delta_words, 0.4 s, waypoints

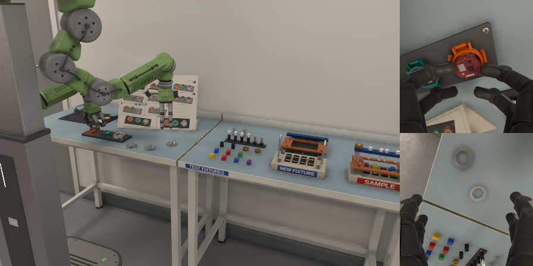R -145 476 1413, 0 100 0, -9 0 100, 126, tips 18 -74 147, 18 74 147, -18 74 147, -18 -74 147. L -517 580 1587, 11 99 12, -72 -1 69, 32, tips 18 25 131, 18 -23 131, -18 -20 130, -18 19 130. Base. Camera 612, 0 36 93, 100 -1 0

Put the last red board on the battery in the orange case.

R right 0 L down 5 away 1 tipaway 0 close 15t500497499i500504499m500501500r500500500 B500500500
